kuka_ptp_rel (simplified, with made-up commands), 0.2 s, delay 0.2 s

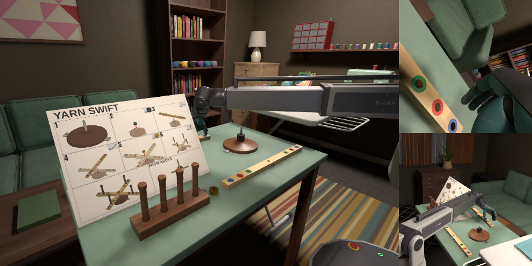R joints -32 87 289 -41 -71 37, 805 331 52, -4 -41 -91, 100 -9 0, 50, tips 15 15 122, 21 80 123, 4 80 123, -12 80 120, -28 82 106. Torso joints 543. Base. Camera 68 926 400, 73 -58 -36, -62 -79 0

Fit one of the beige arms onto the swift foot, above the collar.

PTP_REL {A1 -0.04, A2 -1.09, A3 1.8, A4 -0.27, A5 0.80, A6 0.80}
GRIP(38.6)
SET_thumb({thumb_x -0.9, thumb_y -4.6, thumb_z 1.4})
SET_index({index_x 0.0, index_y -0.9, index_z 0.0})
SET_middle({middle_x 0.0, middle_y -2.0, middle_z 0.1})
